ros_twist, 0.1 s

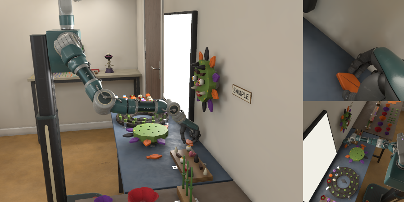R 641 -326 24, -1 0 -100, 100 9 -1, 32, tips 15 22 124, 24 69 125, 6 69 125, -10 40 63, -21 39 57. Base. Camera 217 -1596 626, 17 94 -28, 98 -18 -1

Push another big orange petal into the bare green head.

twist: {linear: {x: -0.038, y: 0.027, z: 0.140}, angular: {x: 0.00, y: 0.00, z: 0.00}}
gripper: {position: 0.017}
thumb: {thumb_x: 0.000, thumb_y: 0.000, thumb_z: 0.000}
index: {index_x: 0.000, index_y: 0.000, index_z: 0.000}
middle: {middle_x: 0.000, middle_y: 0.000, middle_z: 0.000}
ring: {ring_x: 0.000, ring_y: 0.000, ring_z: 0.000}
little: {little_x: 0.000, little_y: 0.000, little_z: 0.000}
cmd_vel: {linear: {x: 0.000, y: 0.000}, angular: {z: 0.00}}
